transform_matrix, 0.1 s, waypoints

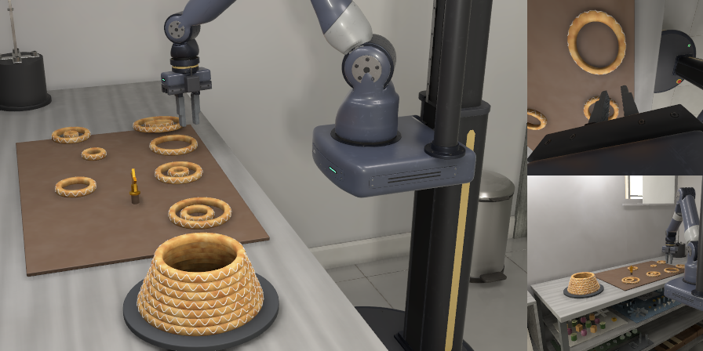R 435 -201 100, -1 8 -100, -98 -19 0, 24. Base. Camera 808 1578 725, -28 -88 -39, -95 30 0
matrix: 0.186 -0.982 -0.013 0.435 -0.979 -0.186 0.084 -0.201 -0.084 -0.003 -0.996 0.100; gripper: 0.024
base: 0.000 0.000 0.000

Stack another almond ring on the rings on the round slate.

matrix: 0.180 -0.984 -0.015 0.430 -0.981 -0.180 0.078 -0.264 -0.079 0.000 -0.997 0.093
base: 0.000 -0.001 -0.001
